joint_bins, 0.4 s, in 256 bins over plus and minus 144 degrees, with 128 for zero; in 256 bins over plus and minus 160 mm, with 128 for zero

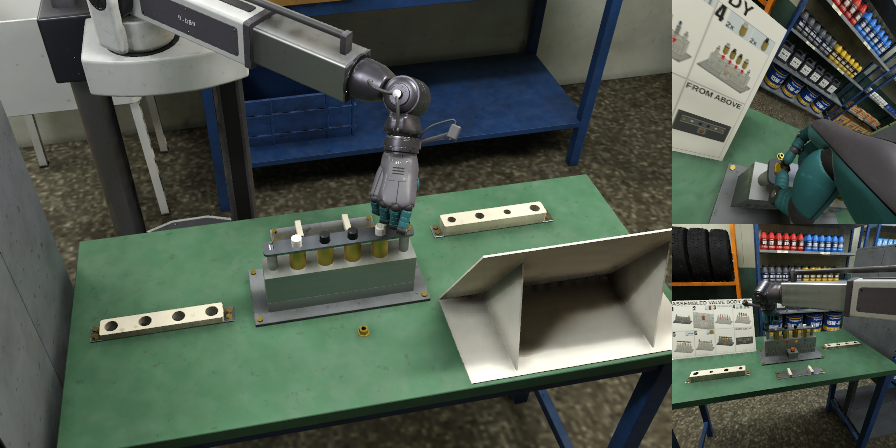R joints -43 86 187 -35 -73 74, 643 429 150, 1 2 -100, 91 -41 0, 0, tips 18 35 104, 19 60 104, 7 33 79, -8 29 72, -17 30 62. Torso joints 715. Base. Camera 1531 130 1014, -72 14 -68, 21 98 -1

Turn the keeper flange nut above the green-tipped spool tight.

127 128 185 129 107 156 0 128 128 128 128 128 128 128 127 124 128 127 124 128 128 126 128 128 128 128
